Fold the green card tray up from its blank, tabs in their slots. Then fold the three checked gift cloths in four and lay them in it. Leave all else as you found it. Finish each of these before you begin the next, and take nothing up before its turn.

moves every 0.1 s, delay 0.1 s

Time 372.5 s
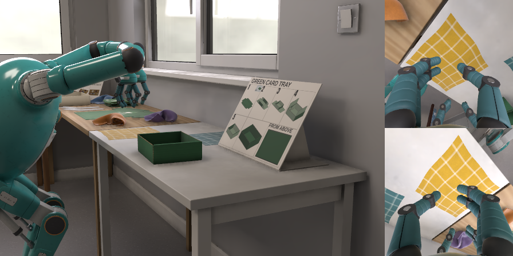C510 R431561730503600504406501535031t500476645i512523647m488523647e445514655 L436564763498600497594501465031t500525645i512477646m488477647e379504813

R507509494499487500500e501504494 L491509506501487500500
R507510494499486500500e501504494 L491509506501486499500e492497506
R506510494499486500500 L491510506501486499500
R506511495499487500500 L491511505501487500500
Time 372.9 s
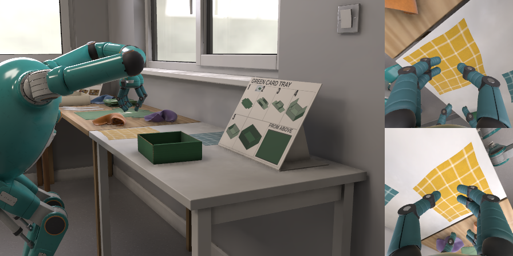C510 R434565727501600502401501515031t500476645i512523647m488523647e446516653 L432568766499600498599501485031t500525645i512477646m488477647e375504816

R506512495499487500500 L491512505501487500500
R507513495499487501500 L491512504501487500500
R506513495499487501500 L492513504500487500500
R505513496499488500500 L492513503500488500500
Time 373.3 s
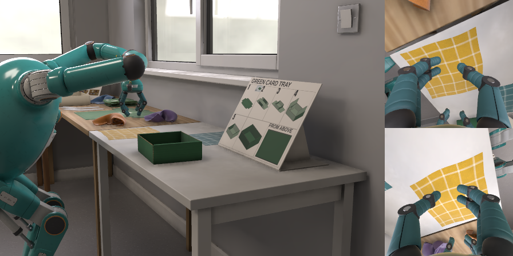C510 R437570725500600501400500495031t500476645i512523647m488523647e447520651 L428573768500600499600500505031t500525645i512477646m488477647e373504819

R505513497500488500500 L492513503501489500500
R505516497500489500500 L493516502501489500500
R505519496500490500500 L494520502500489500500
R504522497500491500500e501509496 L494522502500490500500
